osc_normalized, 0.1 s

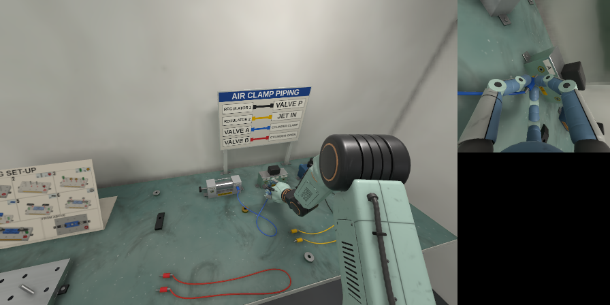R 614 -153 910, 85 4 -53, 29 -86 42, 11, tips 0 -14 146, 9 5 145, -13 9 146. Base. Head -13 33. Camera 60 190 1528, 81 -19 -55, -23 -97 0

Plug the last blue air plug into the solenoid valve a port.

[0.038, -0.001, 0.004, 0.000, 0.000, 0.000, 1.00, 0.000, 0.000, 0.000, 0.000, 0.000, 0.000, 0.000, 0.000, 0.000, 0.000, 0.000, 0.000, 0.000, 0.000]
